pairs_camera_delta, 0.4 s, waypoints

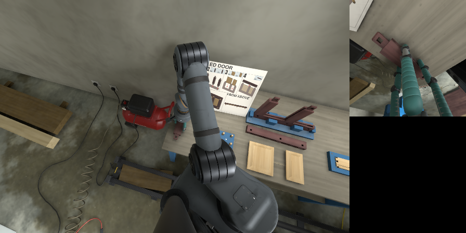R 44 43 927, 0 40 92, 96 26 -12, 64. Base. Camera 1713, 0 -40 -91

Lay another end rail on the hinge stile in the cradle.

position x=+0 y=-8 z=-21 rotation rx=-0.1 ry=+0.0 rz=+0.0 grip=-14
